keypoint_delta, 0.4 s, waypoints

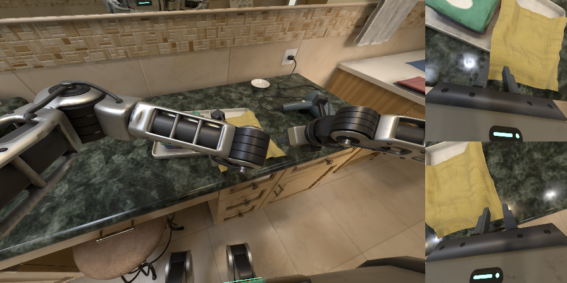R 246 360 332, -12 81 57, 99 3 16, 27. L 32 359 277, -13 81 57, 96 -3 28, 29. Base. Head -6 48. Camera 438, 0 74 67, 100 0 0

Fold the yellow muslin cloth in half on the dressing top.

R512529487489496500486493511 L511529483503496504501492511 B500500500
